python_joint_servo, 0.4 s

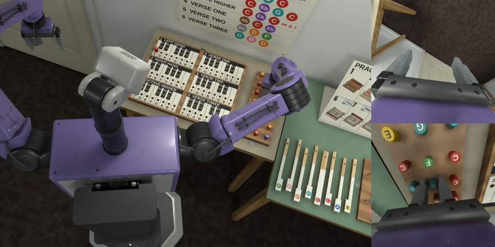R joints 147 60 -19 84 -33 -53 18, 397 -610 41, 0 0 -100, 41 91 0, 28. L joints 151 25 16 97 -12 -74 40, 521 271 254, 0 0 -100, 0 100 0, 94. Torso joints 735. Base. Camera -269 -92 1290, 40 -11 -91, -8 -99 8
right.servo_j([2.566, 1.050, -0.323, 1.470, -0.571, -0.925, 0.315])
right.gripper.move(0.028)
left.servo_j([2.641, 0.429, 0.280, 1.688, -0.210, -1.298, 0.703])
left.gripper.move(0.094)
torso.move(0.735)
base.move(0.000, 0.000, 0.000)

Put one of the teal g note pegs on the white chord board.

right.servo_j([2.594, 1.039, -0.342, 1.479, -0.561, -0.938, 0.317])
right.gripper.move(0.008)
